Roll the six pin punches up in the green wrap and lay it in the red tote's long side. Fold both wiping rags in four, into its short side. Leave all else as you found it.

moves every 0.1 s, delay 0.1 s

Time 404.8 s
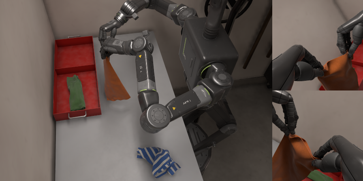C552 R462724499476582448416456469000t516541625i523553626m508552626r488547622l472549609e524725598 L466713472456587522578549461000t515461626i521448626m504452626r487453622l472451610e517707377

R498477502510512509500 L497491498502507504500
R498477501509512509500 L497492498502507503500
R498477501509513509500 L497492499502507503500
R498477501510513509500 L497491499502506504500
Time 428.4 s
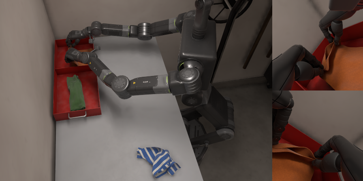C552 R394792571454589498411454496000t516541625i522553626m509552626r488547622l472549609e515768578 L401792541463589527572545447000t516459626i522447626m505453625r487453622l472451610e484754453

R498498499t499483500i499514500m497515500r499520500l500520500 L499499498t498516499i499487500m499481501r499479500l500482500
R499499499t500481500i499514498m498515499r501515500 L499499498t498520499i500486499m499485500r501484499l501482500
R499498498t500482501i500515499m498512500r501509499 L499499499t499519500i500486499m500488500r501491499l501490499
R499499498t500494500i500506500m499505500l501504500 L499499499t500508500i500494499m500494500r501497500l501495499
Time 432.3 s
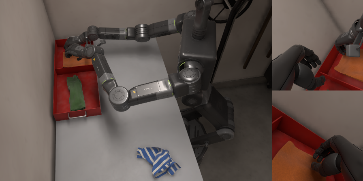C552 R394797561465594500406465498005t515537624i521558625m504556625r488557621l472559610e512766571 L416765518465591522577541452030t515476624i521431625m504431625r488430622l473428609e483742423

R506502493500500499500t500507498i500497499m500499499 L530479468498497497500
R506502493500500498500t501512495i500494497m500497498 L530479469498496497500
R506502493t499497501i500500501m500501501 L530479469498496497500
R506502493500501499500 L530478468499496497500e511485471
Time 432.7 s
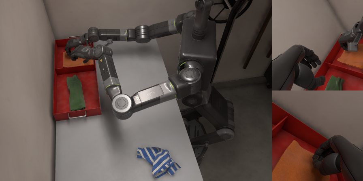C552 R396798557467594500406467499000t515544622i521555624m504553624r488557621l472559610e512768570 L428756505467592518581538455030t515476624i521431625m504431625r488430622l473428609e486738411

R507503493500501498500 L529479468499497497500
R506502493t500497501 L528480470498497497500
R504501496 L518487481
hold
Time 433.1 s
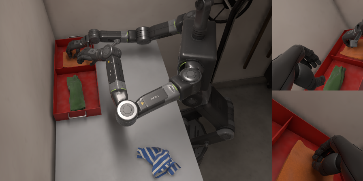C552 R398800555469595500405469500003t515537624i521556626m504556625r488557621l472559610e513769569 L438749493468594516584535458030t515476624i521431625m504431625r488430622l473428609e491733401

R501499500 L501499501
hold
hold
hold
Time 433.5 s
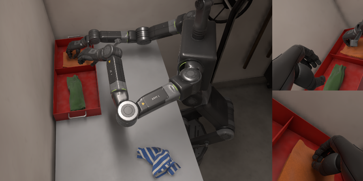C552 R398800555469595500405469500003t515537624i521556626m504556625r488557621l472559610e513770569 L438749493469594515584534458030t515476624i521431625m504431625r488430622l473428609e491733401

hold
R501499502 L502499502
R500499502 L502499502
hold
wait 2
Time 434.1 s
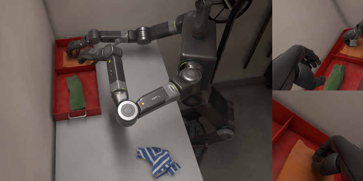C552 R398800555469595500405469500003t515537624i521556626m504556625r488557621l472559610e513769569 L438749494469594515584534457030t515476624i521431625m504431625r488430622l473428609e491733401

R502501500
R502504500
R501505501
R501505501
R501505500
